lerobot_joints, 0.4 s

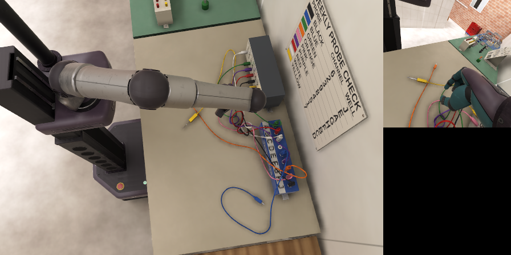R joints 31 64 29 68 0 80 -120, 533 -60 150, -15 -6 -99, -40 92 1, 8, tips 15 30 124, 15 63 125, 7 43 74, -10 40 66, -21 39 60. Torso joints 839. Base. Camera 422 -490 1168, 0 33 -94, 99 -14 -5
{"j1.pos": 30.7, "j2.pos": 63.7, "j3.pos": 29.5, "j4.pos": 68.2, "j5.pos": -0.2, "j6.pos": 80.3, "j7.pos": -120.1, "grip.pos": 9, "thumb_x.pos": 15.0, "thumb_y.pos": 29.7, "thumb_z.pos": 124.3, "index_x.pos": 15.4, "index_y.pos": 63.3, "index_z.pos": 125.4, "middle_x.pos": 6.5, "middle_y.pos": 43.1, "middle_z.pos": 74.4, "ring_x.pos": -10.1, "ring_y.pos": 40.2, "ring_z.pos": 66.2, "little_x.pos": -21.1, "little_y.pos": 39.4, "little_z.pos": 59.6, "t1.pos": 839.0, "forward.pos": 0.0, "left.pos": 0.0, "turn_left.pos": 0.0}

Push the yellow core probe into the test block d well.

{"j1.pos": 12.5, "j2.pos": 77.7, "j3.pos": 21.6, "j4.pos": 58.0, "j5.pos": -9.6, "j6.pos": 96.6, "j7.pos": -110.0, "grip.pos": 9, "thumb_x.pos": 14.9, "thumb_y.pos": 29.7, "thumb_z.pos": 124.3, "index_x.pos": 14.9, "index_y.pos": 63.1, "index_z.pos": 125.5, "middle_x.pos": 6.5, "middle_y.pos": 43.0, "middle_z.pos": 74.5, "ring_x.pos": -10.2, "ring_y.pos": 40.2, "ring_z.pos": 66.2, "little_x.pos": -20.7, "little_y.pos": 39.4, "little_z.pos": 59.7, "t1.pos": 839.0, "forward.pos": -0.1, "left.pos": 0.1, "turn_left.pos": 0.0}
